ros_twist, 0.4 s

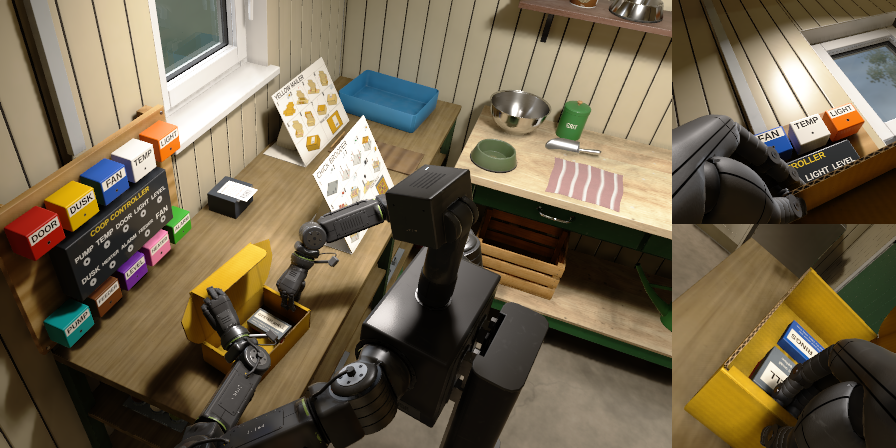R 457 -130 67, 0 0 -100, 1 100 0, 5, tips 13 33 104, 20 50 105, 5 51 105, -9 36 47, -18 35 43. L 538 78 233, 83 -43 -34, -38 1 -93, 0, tips 14 -36 104, 20 -47 107, 6 -48 106, -9 -36 47, -18 -35 42. Base. Camera -130 708 1210, 38 -67 -64, -84 -54 6

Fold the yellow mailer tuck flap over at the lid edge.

right_twist: {linear: {x: 0.000, y: 0.000, z: 0.000}, angular: {x: 0.00, y: 0.00, z: 0.00}}
right_gripper: {position: 0.000}
right_thumb: {thumb_x: 0.000, thumb_y: 0.000, thumb_z: 0.000}
right_index: {index_x: 0.000, index_y: 0.000, index_z: 0.000}
right_middle: {middle_x: 0.000, middle_y: 0.000, middle_z: 0.000}
right_ring: {ring_x: 0.000, ring_y: 0.000, ring_z: 0.000}
right_little: {little_x: 0.000, little_y: 0.000, little_z: 0.000}
left_twist: {linear: {x: 0.016, y: -0.002, z: 0.048}, angular: {x: 0.00, y: 0.51, z: 0.01}}
left_gripper: {position: 0.000}
left_thumb: {thumb_x: 0.002, thumb_y: -0.004, thumb_z: -0.002}
left_index: {index_x: 0.001, index_y: -0.003, index_z: 0.002}
left_middle: {middle_x: 0.000, middle_y: 0.000, middle_z: 0.000}
left_ring: {ring_x: 0.000, ring_y: 0.000, ring_z: 0.000}
left_little: {little_x: 0.000, little_y: 0.000, little_z: 0.000}
cmd_vel: {linear: {x: 0.000, y: 0.000}, angular: {z: 0.000}}
